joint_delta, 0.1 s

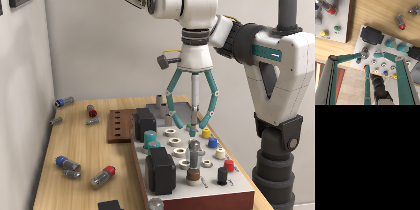R joints 125 6 -100 86 -61 88 16, 446 131 214, -1 -4 -100, -51 -86 4, 44, tips 0 -28 199, 25 15 199, -24 14 199. Torso joints 267. Base. Camera 920 809 570, -46 -82 -34, -87 49 -1

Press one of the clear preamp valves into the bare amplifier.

R519588493551511520512499t500501500i500500500m500500500 B500500500
